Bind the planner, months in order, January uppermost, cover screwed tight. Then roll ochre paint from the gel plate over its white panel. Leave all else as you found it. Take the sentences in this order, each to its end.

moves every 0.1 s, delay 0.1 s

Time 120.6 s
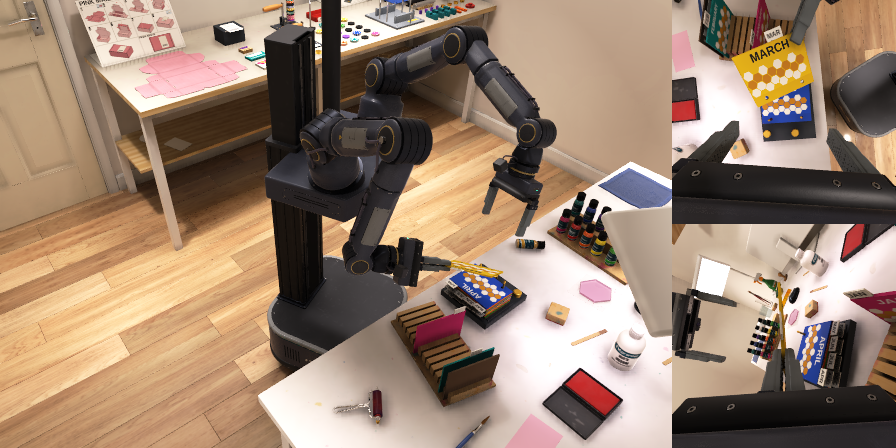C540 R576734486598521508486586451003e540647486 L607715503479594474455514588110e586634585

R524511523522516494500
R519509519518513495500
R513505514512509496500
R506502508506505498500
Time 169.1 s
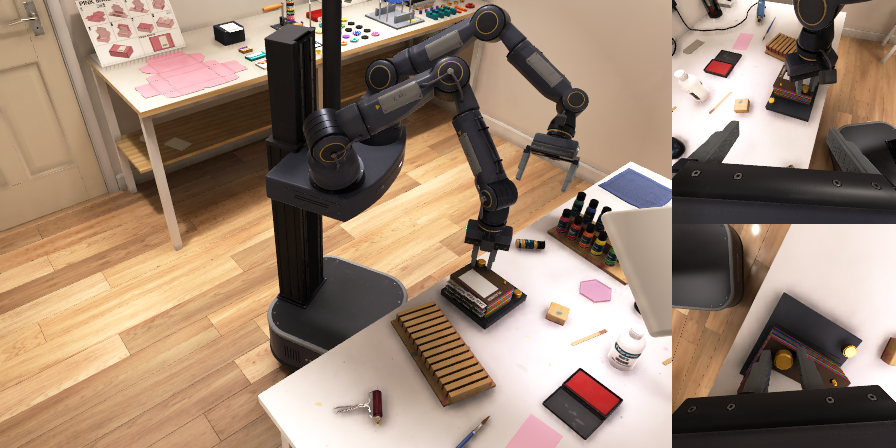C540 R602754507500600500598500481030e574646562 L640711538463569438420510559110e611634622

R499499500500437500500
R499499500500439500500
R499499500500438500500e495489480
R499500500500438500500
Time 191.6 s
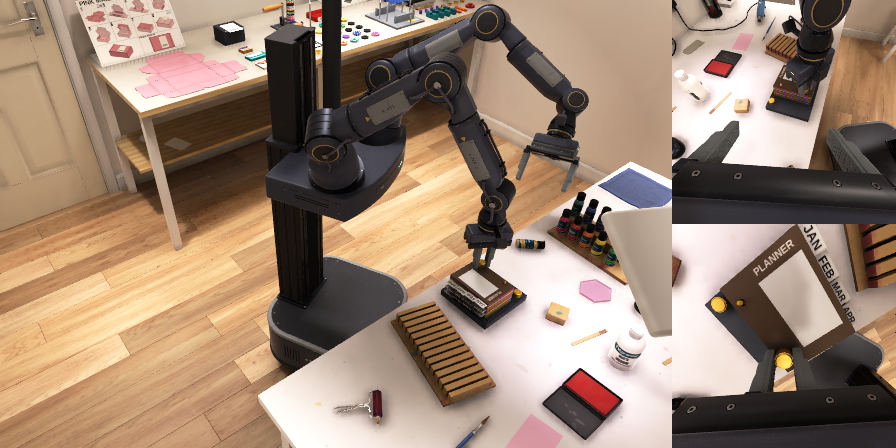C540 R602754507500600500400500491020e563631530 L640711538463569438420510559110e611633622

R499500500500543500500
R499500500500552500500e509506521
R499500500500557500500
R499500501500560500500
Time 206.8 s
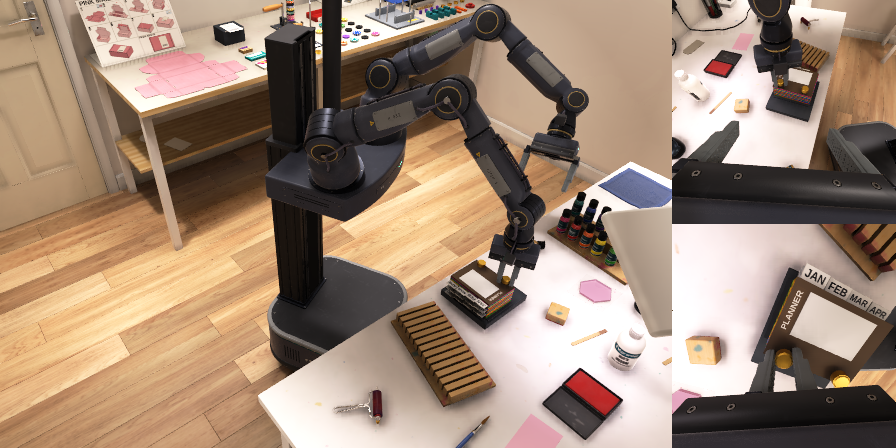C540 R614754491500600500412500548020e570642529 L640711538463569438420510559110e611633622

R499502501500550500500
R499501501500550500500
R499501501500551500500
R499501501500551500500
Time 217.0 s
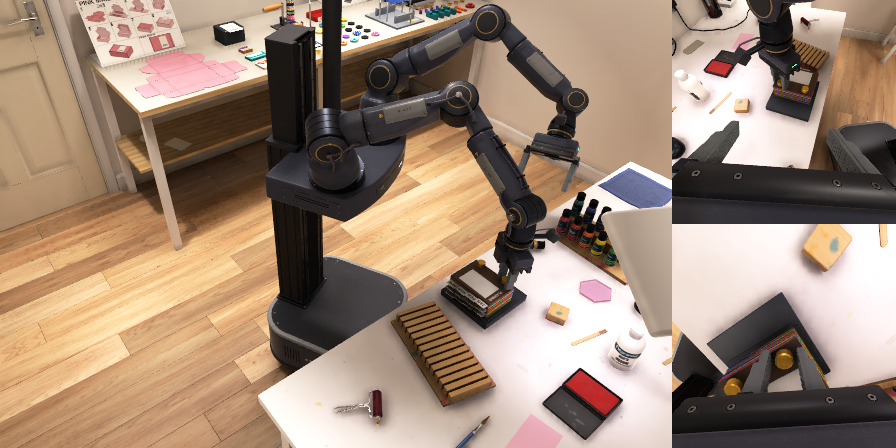C540 R614754491500600500525500403031e580658551 L640711538463569438420510559110e611633622

R499499500500439499500e497491489
R499499500500440500500
R499499501500440500500
R499499501500441500500
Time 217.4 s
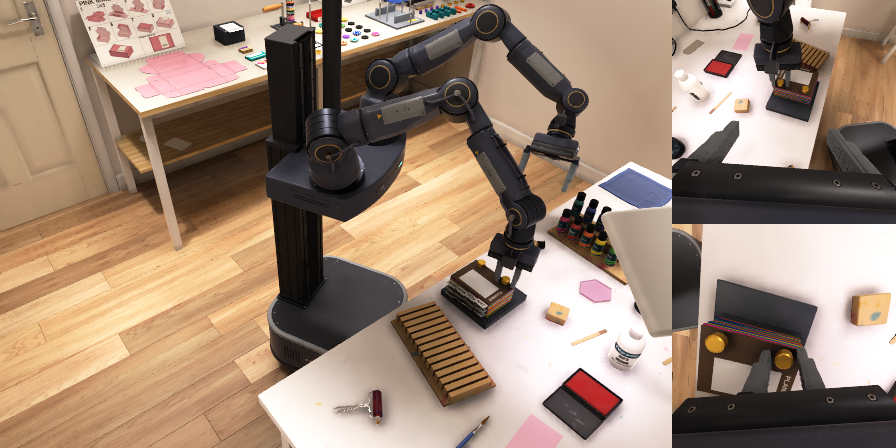C540 R614754491500600500590500456031e578653547 L640711538463569438420510559110e611633622

R499499500500441500500e496492487
R499499500500441500500
R499499500500440500500
R499500500500440500500e494492485
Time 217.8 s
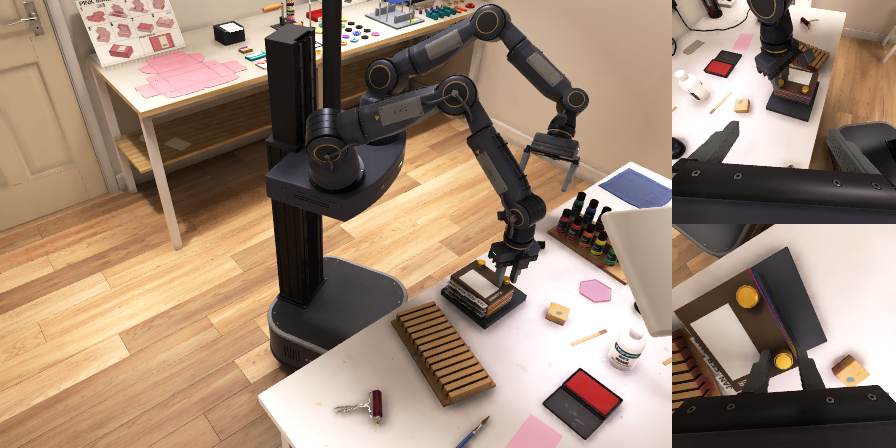C540 R614754491500600500593500538031e576649542 L640710538463569438420510559110e611633622

R499500500500440500500
R499499501500439500500
R499499500500440499500e493494484
R499499500500440500500
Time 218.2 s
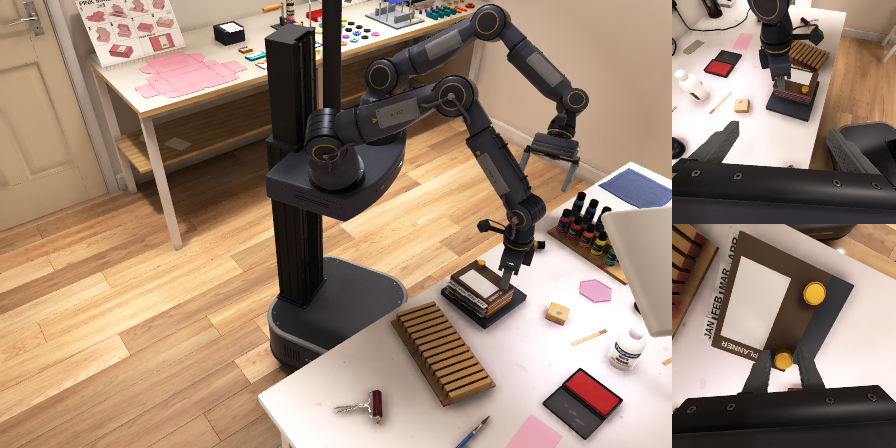C540 R614754491500600500532500595031e573645535 L640711538463569438420510559110e611633622

R499499501500441500500
R500499501500440500500
R499499500500441500500
R499499500500440500500e493498483
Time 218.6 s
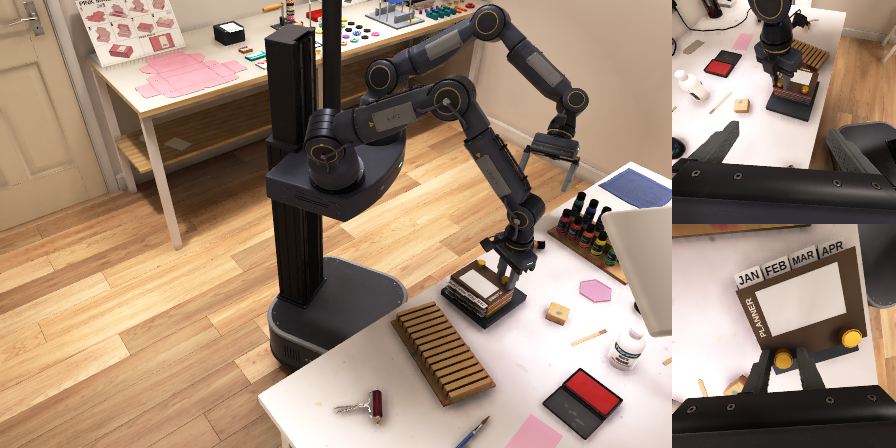C540 R614754491500600500451500587031e569642528 L640711538463569438420510559110e611633622

R499499500500440499500
R499500501500441499500
R499499500500442500468
R499499500500450500500
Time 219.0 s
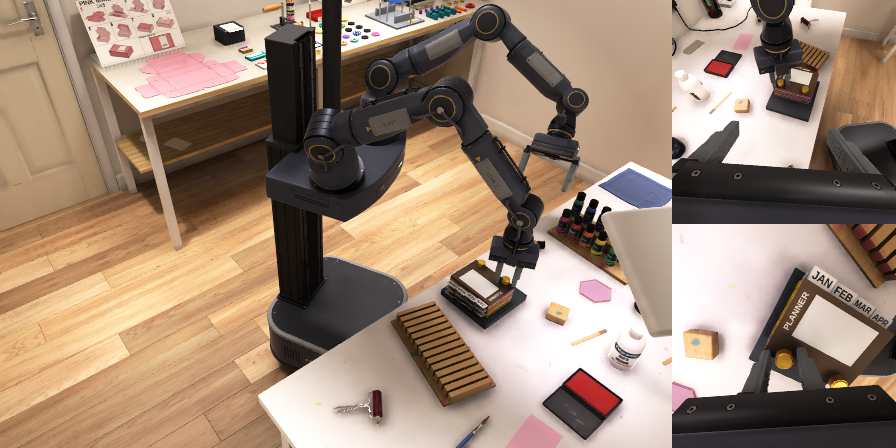C540 R614754491500600500402500521031e566641520 L640711538463569438420510559110e611633622

R499499500500463500500e497501492
R499499501500479499500
hold
R499500501500499500500
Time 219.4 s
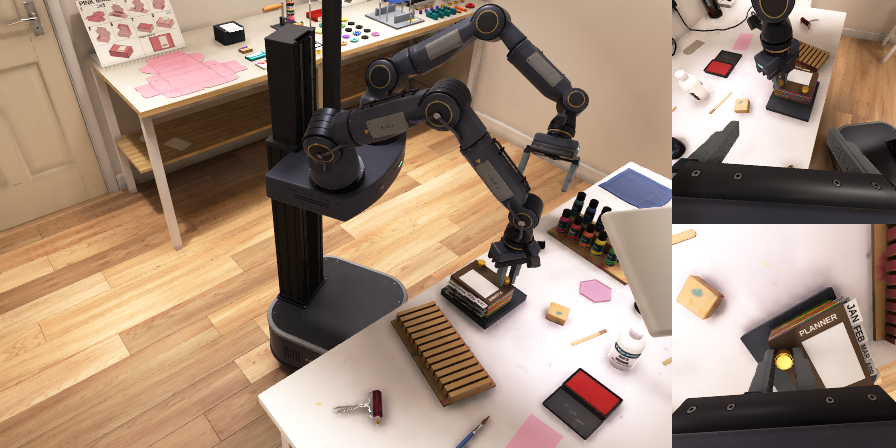C540 R614754491501600500403501476021e564640516 L640710538463569438420510559110e611633622

hold
hold
hold
R499500501500513500500
R499500501500528500500
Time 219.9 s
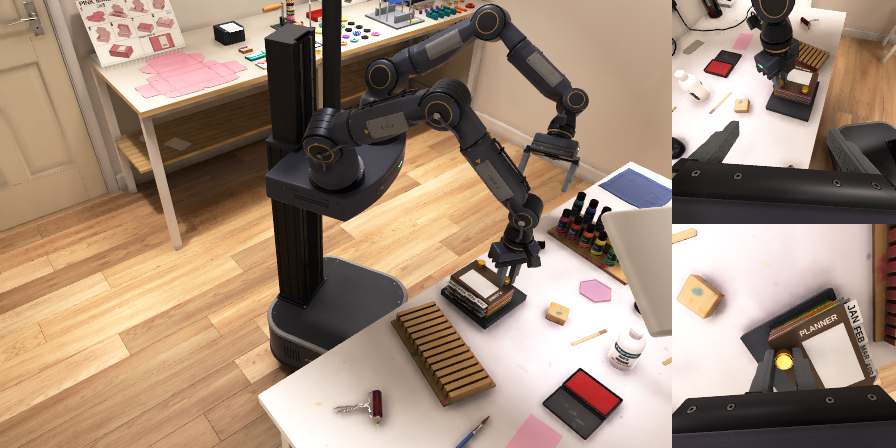C540 R614754491500600500403500477020e564640516 L640711538463569438420510559110e611633622

R499500501500543500500
R499500501500554500500
R499500501500559500500
R499500501500559500500e511506520
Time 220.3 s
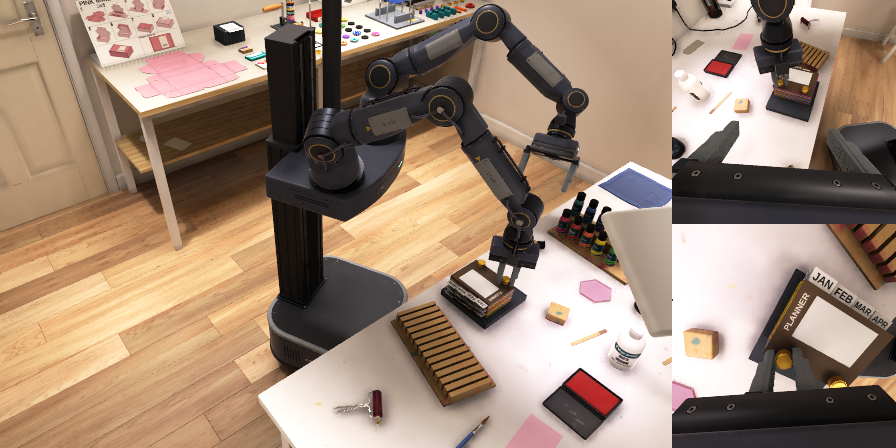C540 R614754491501600500409500541020e566640520 L640711538463569438420510559110e611633622

R500500501500559500500
R500500501500560500500
R500500501500560500500
R500500501500560500500e510509518
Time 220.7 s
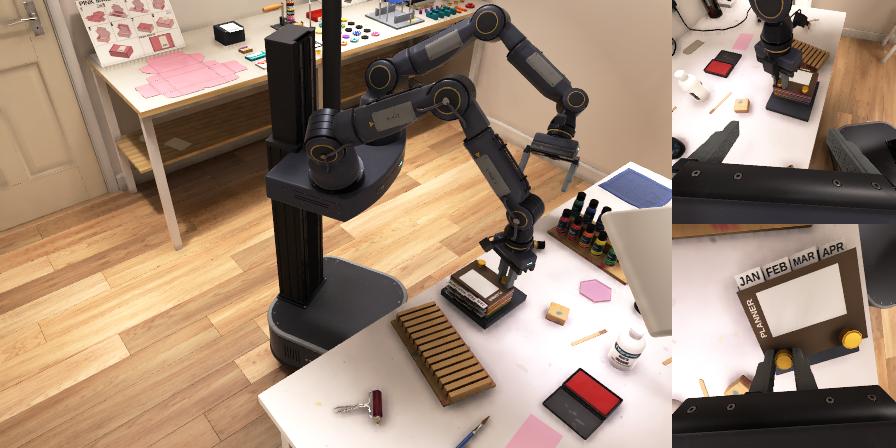C540 R614754491500600500470500595020e569642528 L640710538463569438420510559110e611633622

R500500500501560500500
R500500500501559500500
R500500500500559500500e509512517
R500500500500561500500
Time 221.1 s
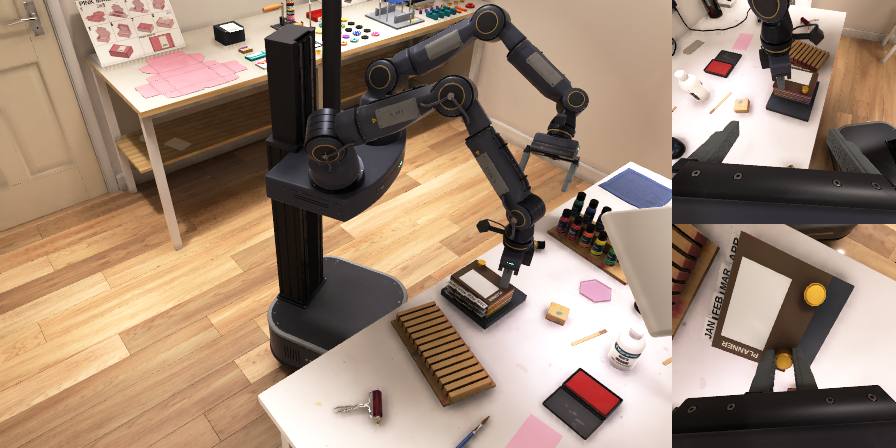C540 R614754491500600500552500585020e573645535 L640711538463569438420510559110e611633622

R499500500500560500500
R499500500500561500500e508513515
R499500500500560500500
R499500500500561500500
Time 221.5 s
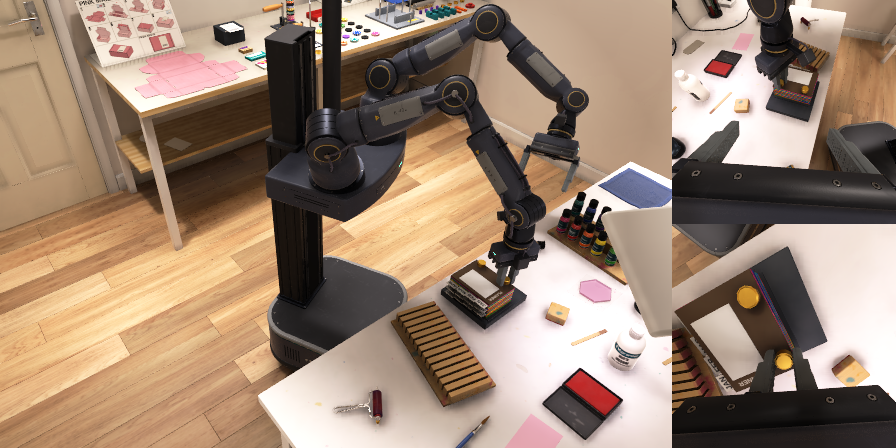C540 R614754491500600500598500518020e576649542 L640710538463569438420510559110e611633622

R499500500500561500500e506514512
R499500500500559500500
R499500500500560500500
R499500500500560500500e505515510
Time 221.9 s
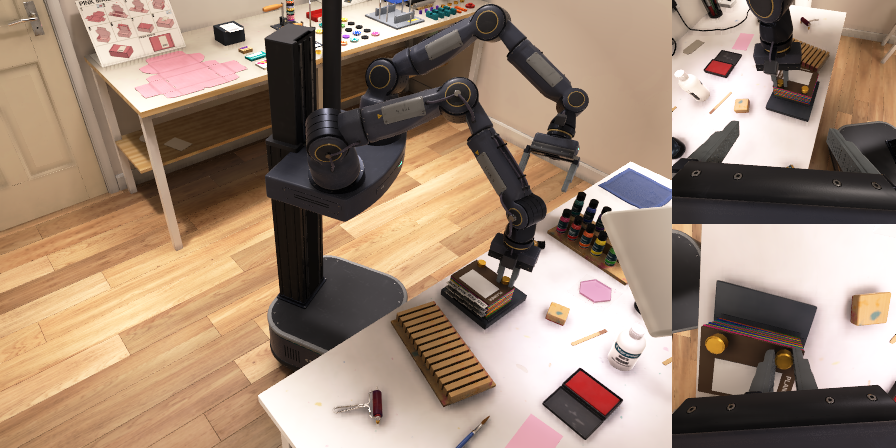C540 R614754491500600500578500437020e578654547 L640711538463569438420510559110e611633622

R499500500500561500500
R499500501500559500510
R499500501500549500500
R499500501500538500500e503510504
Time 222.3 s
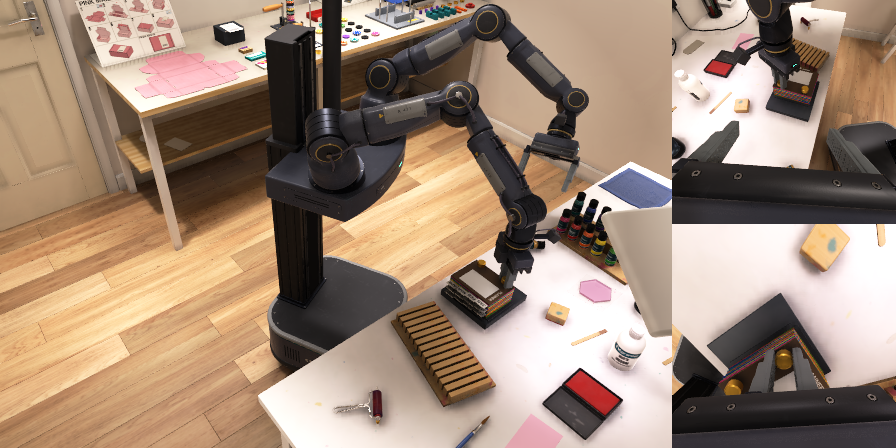C540 R614754491500600500506500400020e580658551 L640711538463569438420510559110e611633622

R498500501500522500500
R499499500
hold
hold
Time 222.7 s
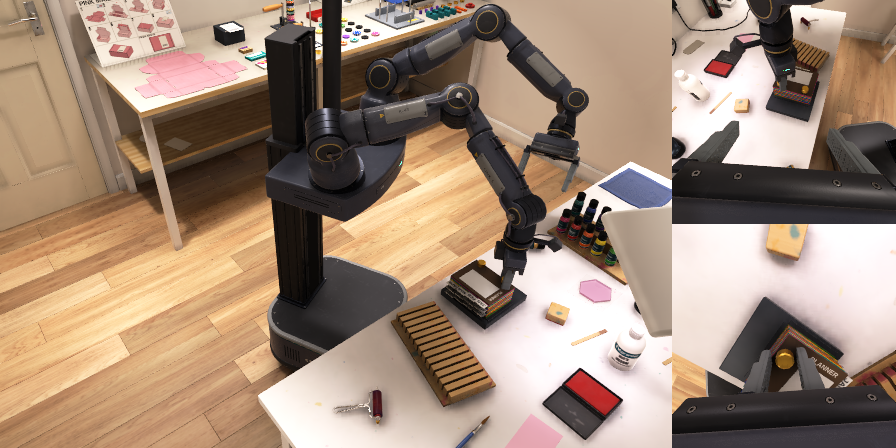C540 R614754491500600500479500402030e580660553 L640711538463569438420510559110e611633622

hold
hold
R499499500500487500500
R499499500500472500500
R499500500500457499500e498494494
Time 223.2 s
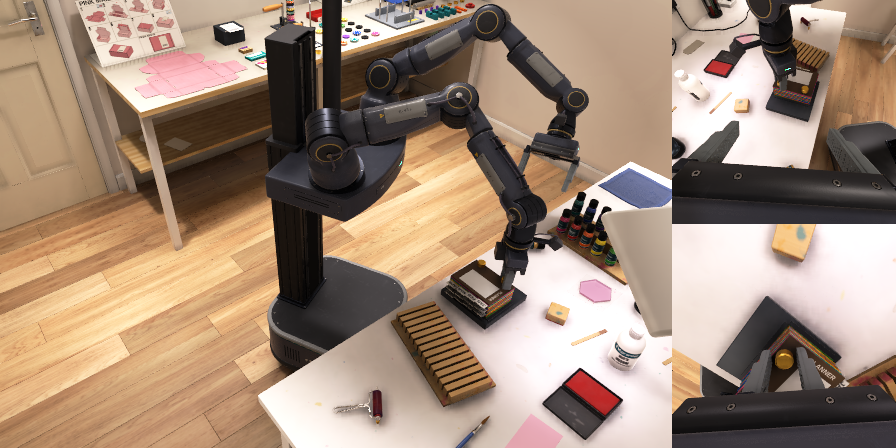C540 R614754491500600500491500400030e580660552 L640711538463569438420510559110e611633622

R499500500500446499500
R499499501500442500500
R499498500500440500500e497491490
R499499500500440500500
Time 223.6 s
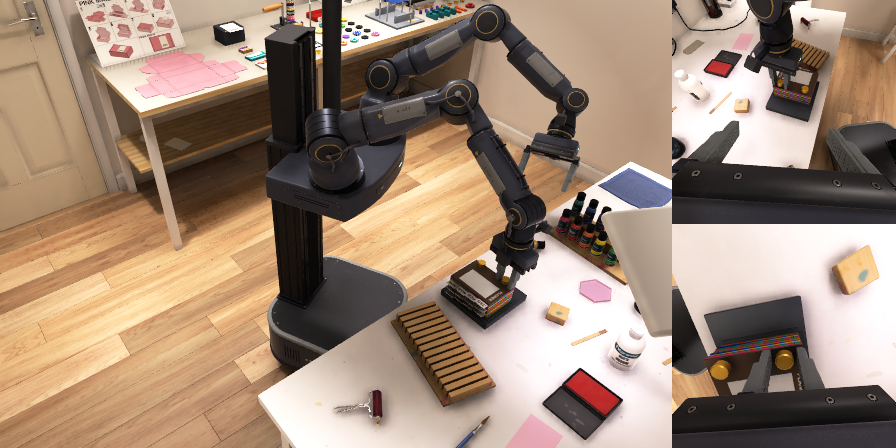C540 R615754491500600500562500421030e579656549 L640711538463569438420510559110e611633622

R498500500500440500500
R499499500500440500500
R499499500500439500500e496492487
R499499500500439500500
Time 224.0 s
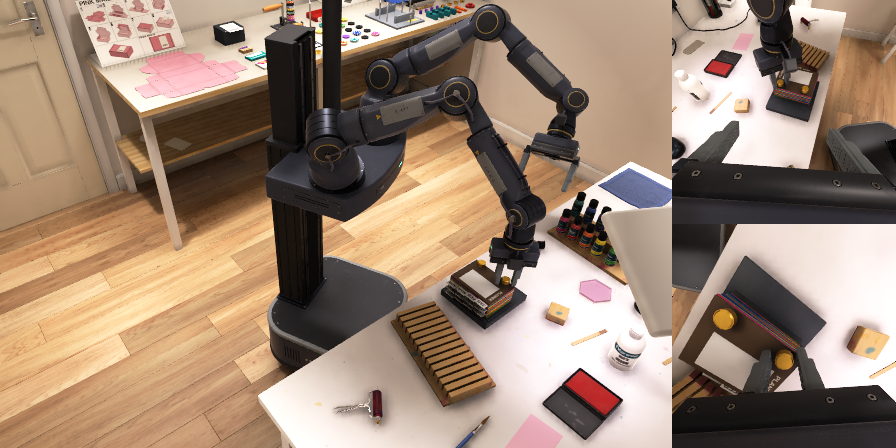C540 R614754491500600500600500494030e577651544 L640711538463569438420510559110e611633622

R499499501500440500500
R499499500500440500500
R499499500500439499500e494492485
R499499500500439499500
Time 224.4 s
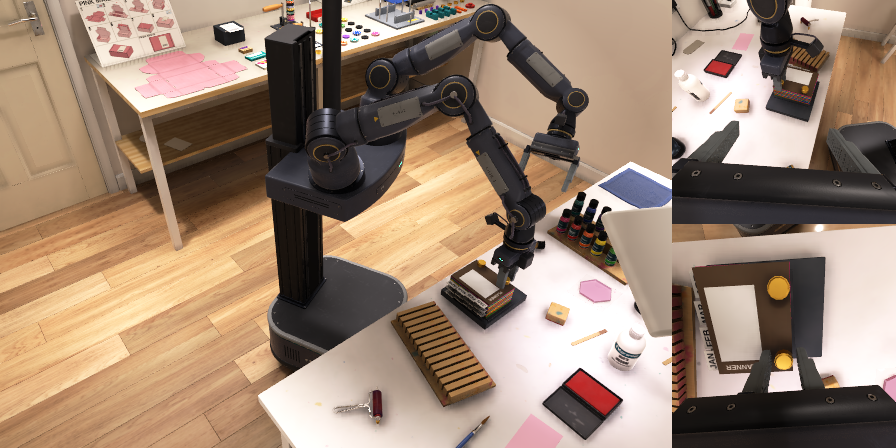C540 R614754491500600500570500571030e575647539 L640711538463569438420510559110e611633622

R499500501500440500500
R499499501500440500500
R499499500500440500500
R499499500500440500500e493496484
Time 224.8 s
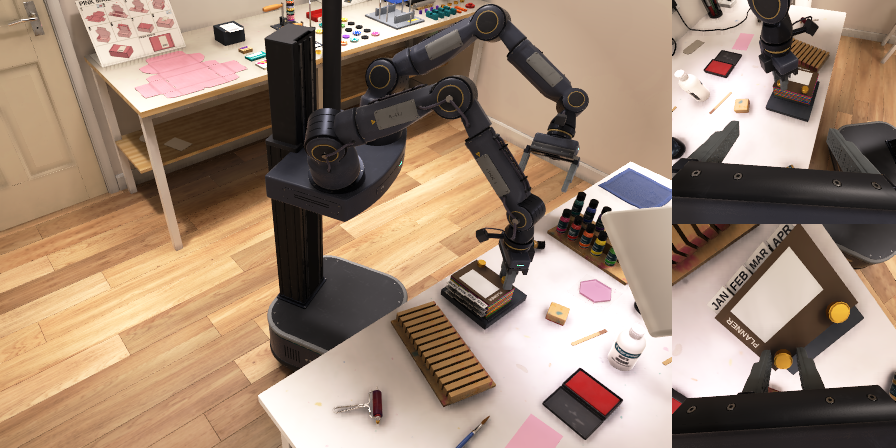C540 R614754491500600501493500600030e571643532 L640711538463569438420510559110e611633622

R499499500499439500500
R499499501500440499500
R499499501500440500500
R499499500500441500500e493500484
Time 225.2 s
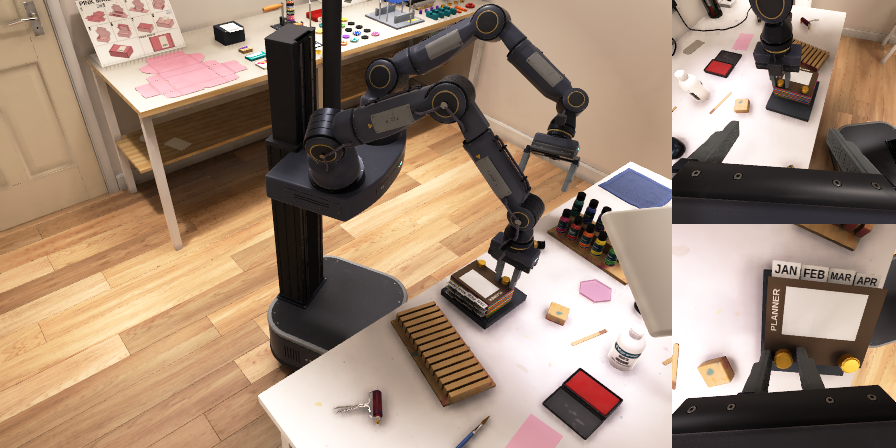C540 R614754491500600501420500559030e568641524 L640711538463569438420510559110e611633622

R500499500500442500469
R499499500500451499500
R499499500500463499500
R499500501500479500500
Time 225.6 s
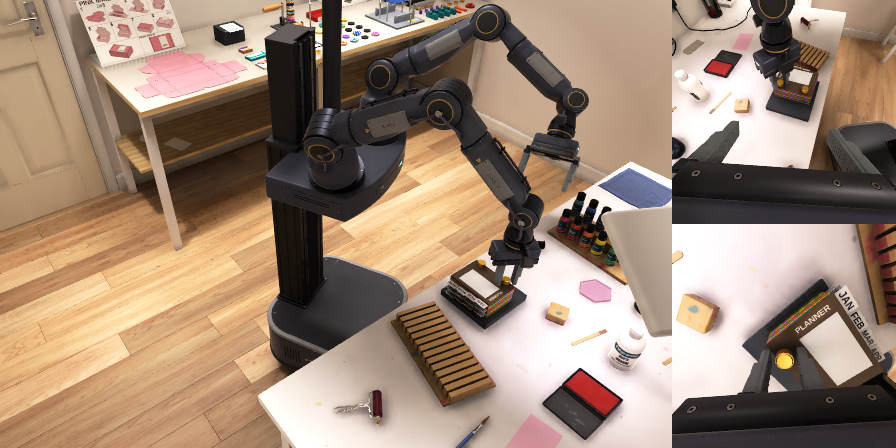C540 R614754491500600500401500488030e564641518 L640711538463569438420510559110e611633622

hold
R499499501500499500500
hold
hold
hold
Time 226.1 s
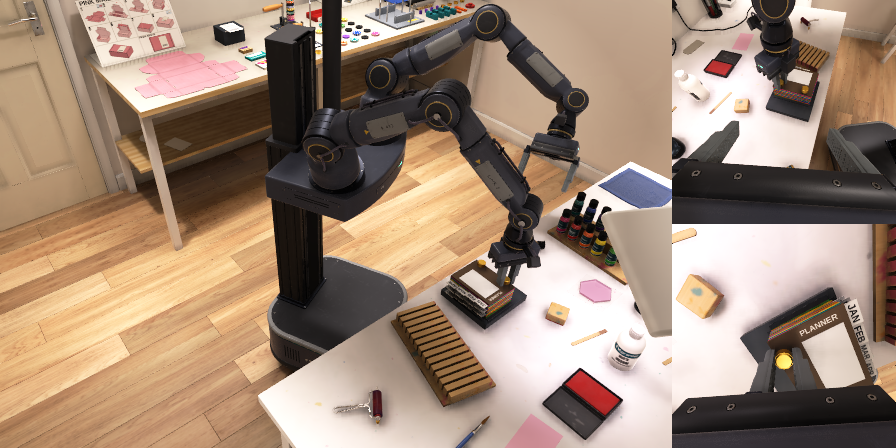C540 R614754491500600500403500476019e563640516 L640711538463569438420510559110e611633622

hold
hold
hold
R499499502
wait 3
R500499501500513500500
R500499501500528500500
R500499501500543500500e509503515
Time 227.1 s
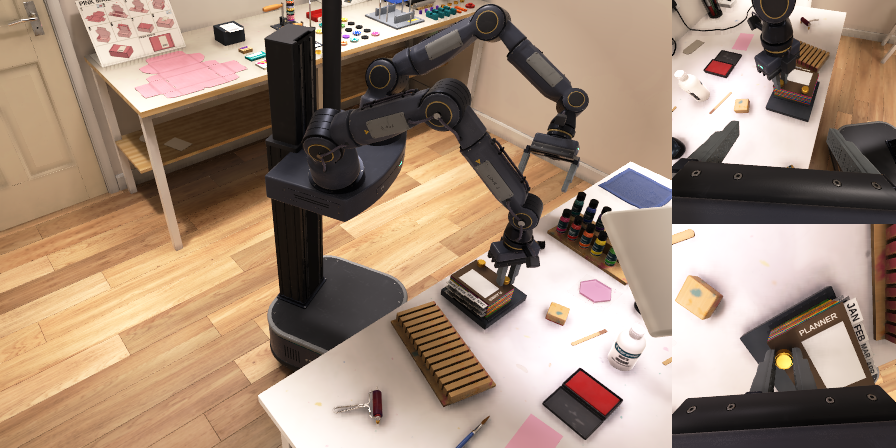C540 R614754491500600500402500482019e564640517 L640711538463569438420510559110e611633622

R499499501500553500500
R499499501500559500500
R499499501500559500500
R499499501500561500500e511506520
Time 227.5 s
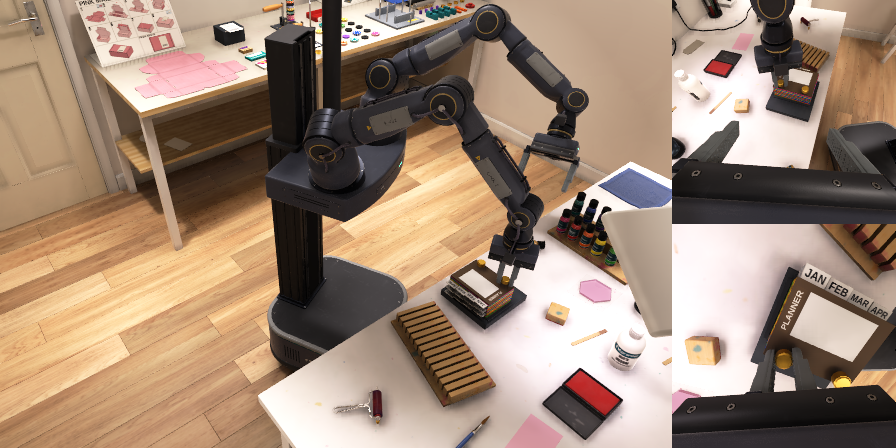C540 R614754491500600500413500549019e567641523 L640711538463569438420510559110e611633622

R499499501500561500500
R499499501500560500500
R499499501500560500500
R500499501501560500500e510511518
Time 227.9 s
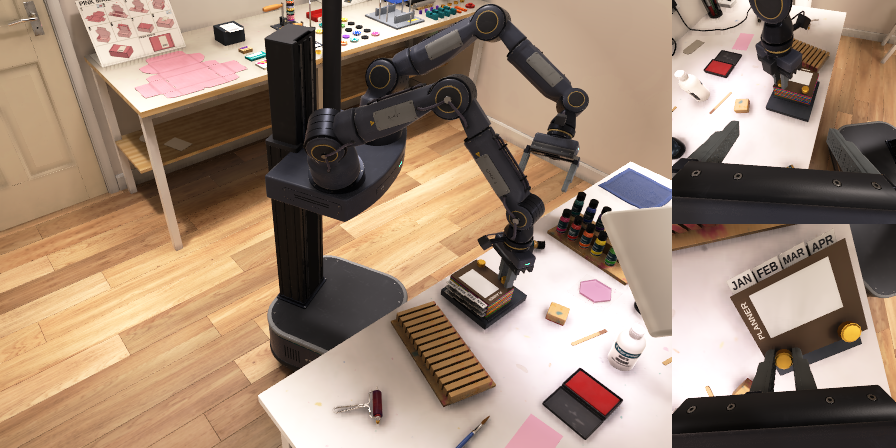C540 R614754491500600500480500598019e571642531 L640711538463569438420510559110e611633622

R500499501501560500500
R500499501500559500500
R499499501500559500500
R499499501500559500500
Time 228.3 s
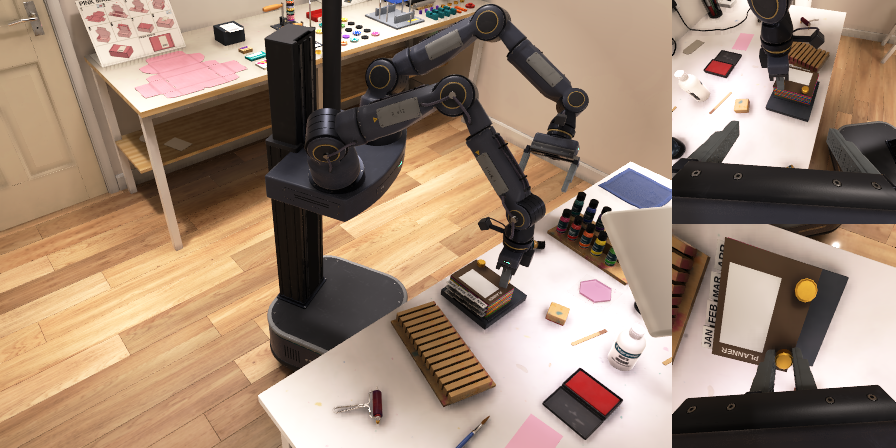C540 R614754491500600500561500579019e574646538 L640711538463569438420510559110e611633622

R499499501500561500500e508514515
R500499501500560500500
R500499501500560500500
R500499501500560500500e506514512
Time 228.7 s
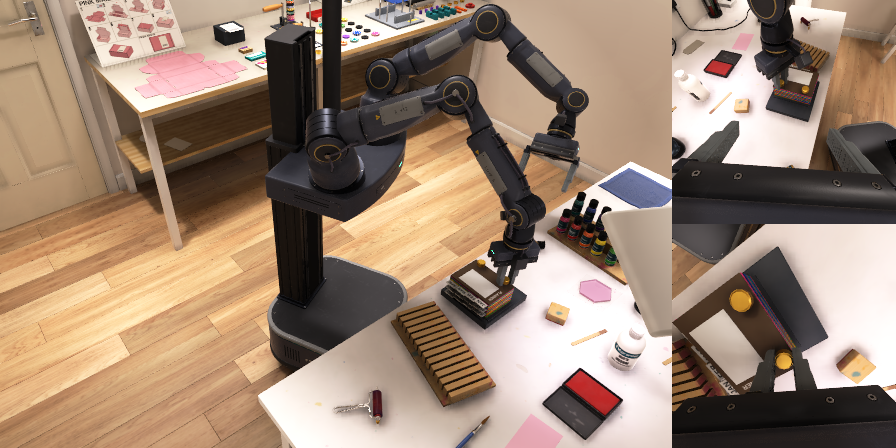C540 R614754491500600500600500507019e577650544 L640711538463569438420510559110e611633622

R500499501500560500500
R500499501500560500500
R500499501500560500500e504513509
R500499501500561499500
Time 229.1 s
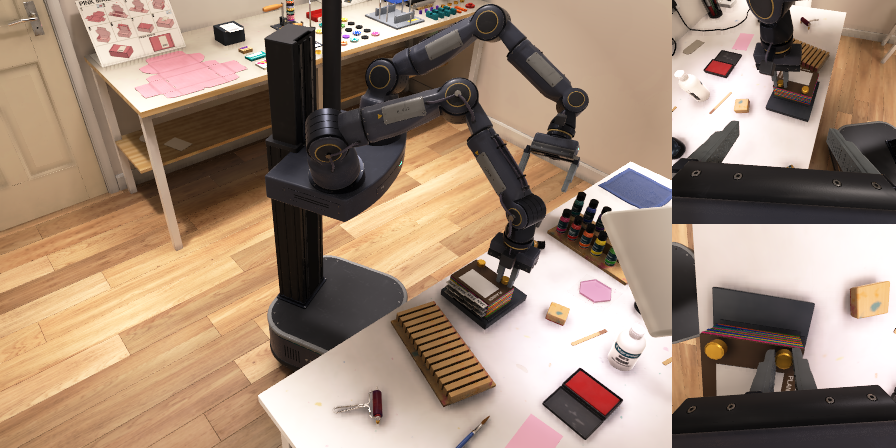C540 R614754491500600500571500430019e579655549 L640711538463569438420510559110e611633622

R500499501500558499511e504513508
R500499501501550500500
R500499501500538500500
R500499501500520500500
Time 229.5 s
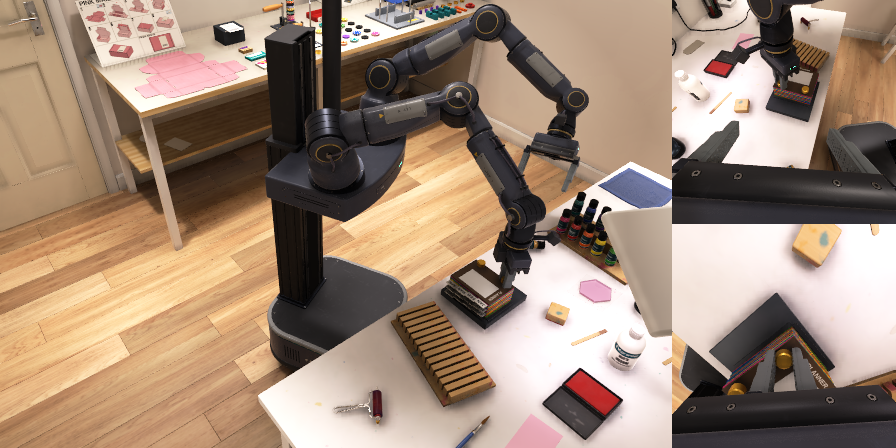C540 R614754491500600500499500400019e580660552 L640710538463569438420510559110e611633622

R499499501500508500500
hold
hold
hold
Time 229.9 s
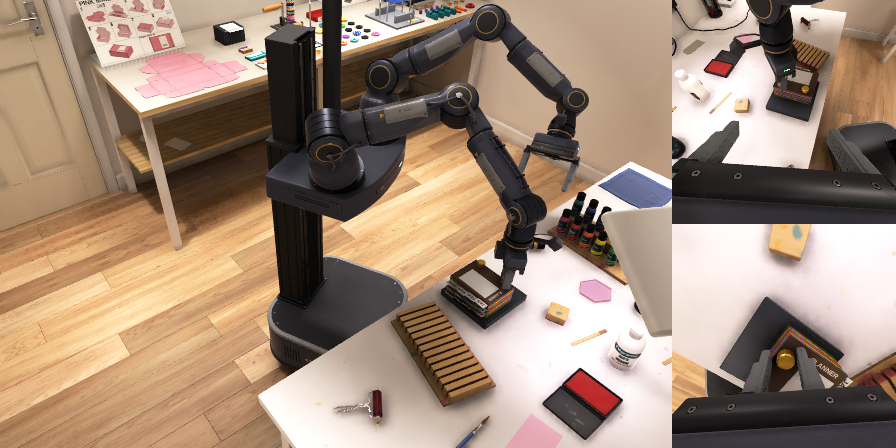C540 R614754492500600500480500402030e580660553 L640711538463569438420510559110e611633622

hold
hold
hold
R499500499
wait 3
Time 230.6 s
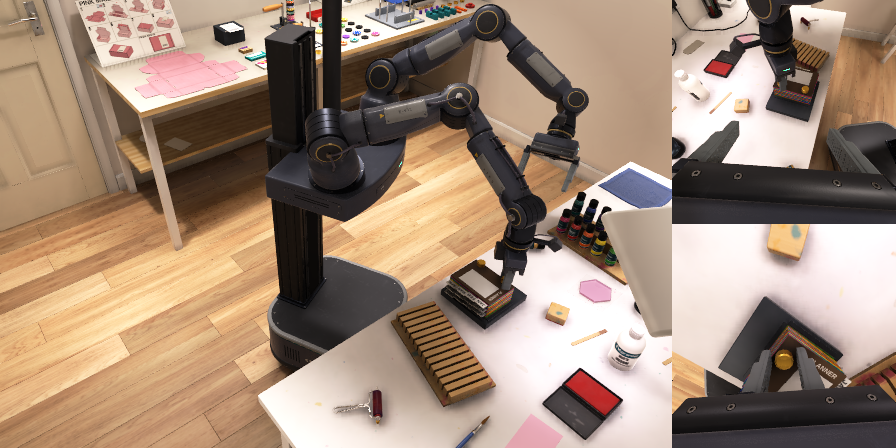C540 R614755491500600500481500402030e580660552 L640711538463569438420510559110e611633622

R499499500500487499500
R499499500500472499500e500499497
R499499500500457500500
R499499501500447500500
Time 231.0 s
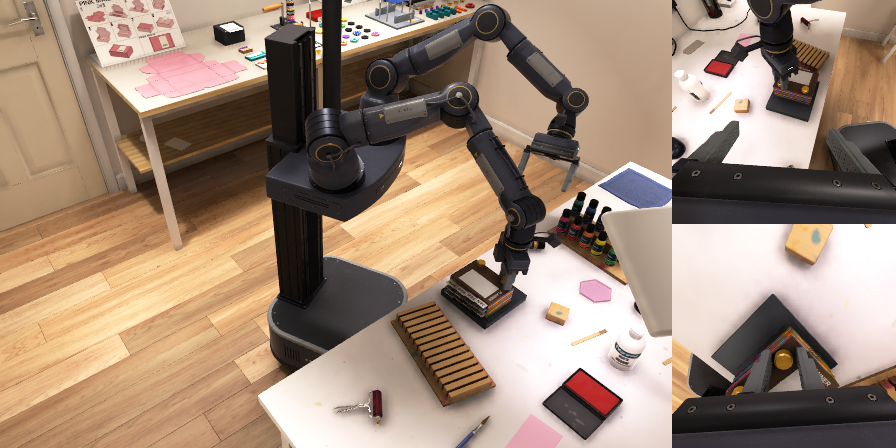C540 R614755491500600500506500400030e580659552 L640710538463569438420510559110e611633622

R499499500500441500500
R499499500500440500500e497491490
R499499500500440500500
R499499500500439500500
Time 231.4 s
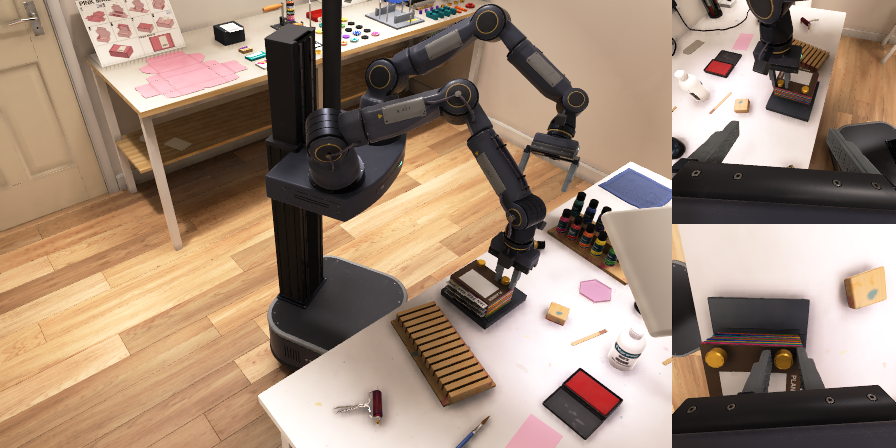C540 R614755491500600500577500436030e579655548 L640711538463569438420510559110e611633622

R499499500500439499500e496491488
R499499500500440499500
R499499501500440500500
R499499500500440500500
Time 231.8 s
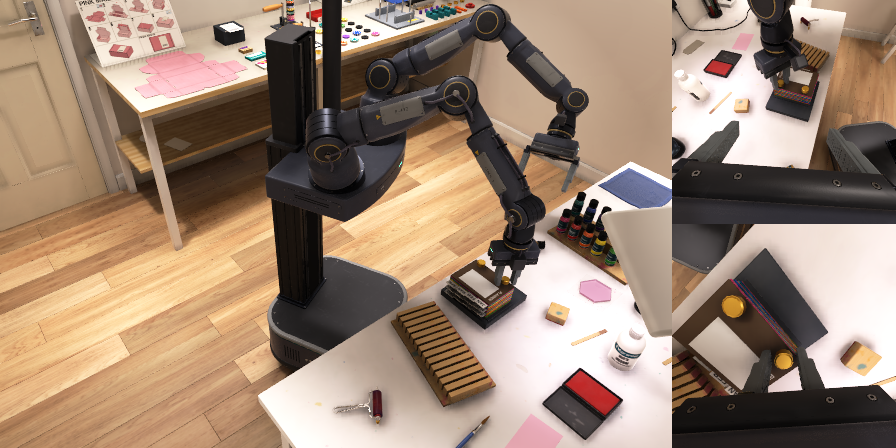C540 R614755491501600500599499516030e577651544 L640711538463569438420510559110e611633622

R499499500500440500500
R499499500500440500500e495494485
R499499501500439500500
R499500501500440500500
